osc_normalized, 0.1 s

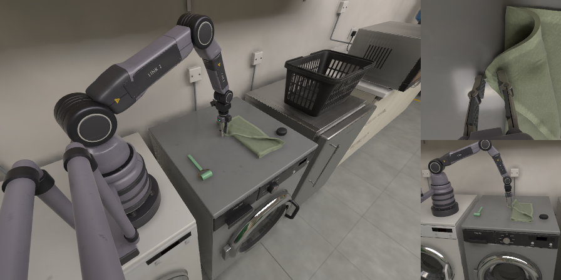R 483 105 19, 8 2 -100, 97 21 9, 20. Camera 28 -431 575, 43 62 -66, 82 -57 0

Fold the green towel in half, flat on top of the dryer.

[0.014, 0.003, 0.001, 0.000, 0.000, 0.000, 0.75]
